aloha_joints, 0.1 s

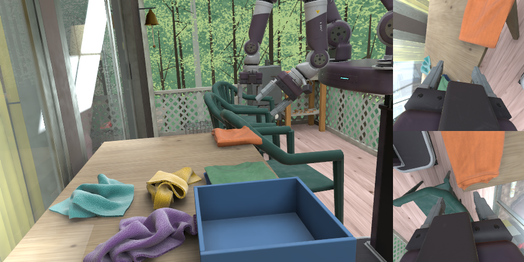R joints 11 24 26 112 6 13 -107, 400 -251 143, 9 1 -100, 100 0 9, 70. L joints -42 19 42 122 30 -52 -74, 392 3 166, 74 -15 -66, -67 -10 -73, 70. Torso joints 766. Base. Camera 683 1048 373, -3 -97 -26, -100 5 -8
[-0.738, 0.340, 0.732, 2.132, 0.515, -0.904, -1.296, 0.75, 0.195, 0.419, 0.448, 1.956, 0.099, 0.233, -1.860, 0.74, 0.766, 0.000, 0.000, 0.000]

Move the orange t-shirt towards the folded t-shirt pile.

[-0.737, 0.341, 0.731, 2.131, 0.514, -0.903, -1.296, 0.75, 0.195, 0.420, 0.447, 1.955, 0.100, 0.234, -1.861, 0.74, 0.766, -0.049, -0.009, -0.001]
